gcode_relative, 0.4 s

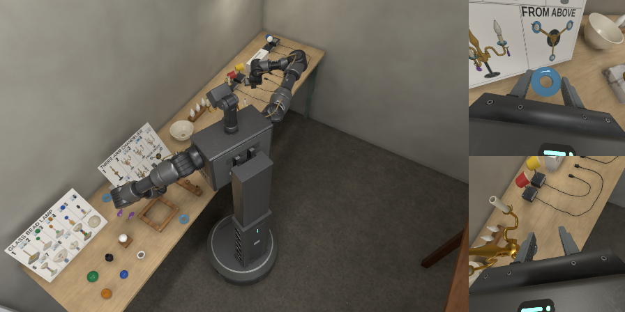R 538 -481 328, 57 -29 -77, -47 -88 -1, 46. L 453 286 81, 77 -23 -60, -21 -97 10, 56. Base. Camera -777 507 1752, 50 -31 -80, -57 -82 -4

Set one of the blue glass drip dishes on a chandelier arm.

T2 G91 G1 X39.7 Y-85.7 Z36.1 A-4.4 B-4.0 C-11.8 S51.6
